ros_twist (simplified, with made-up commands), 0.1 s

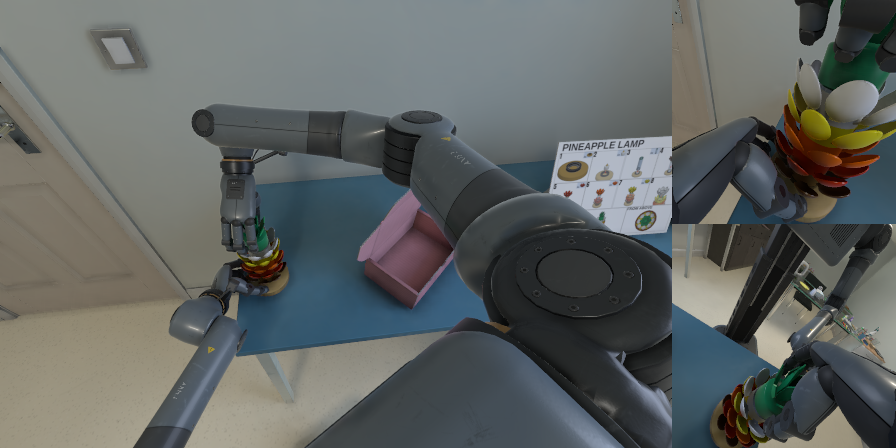R 555 -135 191, 2 2 -100, -81 59 0, 61, tips 16 8 124, 27 85 124, 6 85 124, -16 85 121. L 557 -104 28, -1 -72 -70, -100 -4 5, 43, tips 18 -4 123, 27 -83 125, 6 -44 73, -13 -41 65. Base. Head -35 50. Camera 109 -43 720, 53 -37 -76, -57 -82 0

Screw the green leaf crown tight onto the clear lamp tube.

right_twist: {linear: {x: 0.001, y: 0.006, z: -0.003}, angular: {x: 0.00, y: 0.00, z: 0.54}}
right_gripper: {position: 0.061}
right_thumb: {thumb_x: 0.000, thumb_y: 0.000, thumb_z: 0.000}
right_index: {index_x: 0.000, index_y: 0.000, index_z: 0.000}
right_middle: {middle_x: 0.000, middle_y: 0.000, middle_z: 0.000}
right_ring: {ring_x: 0.000, ring_y: 0.000, ring_z: 0.000}
left_twist: {linear: {x: 0.000, y: 0.000, z: 0.000}, angular: {x: 0.00, y: 0.00, z: 0.00}}
left_gripper: {position: 0.042}
left_thumb: {thumb_x: 0.000, thumb_y: 0.000, thumb_z: 0.000}
left_index: {index_x: 0.000, index_y: 0.000, index_z: 0.000}
left_middle: {middle_x: 0.000, middle_y: 0.000, middle_z: 0.000}
left_ring: {ring_x: 0.000, ring_y: 0.000, ring_z: 0.000}
cmd_vel: {linear: {x: 0.000, y: 0.000}, angular: {z: 0.00}}
head: {pan: 0.00, tilt: 0.00}
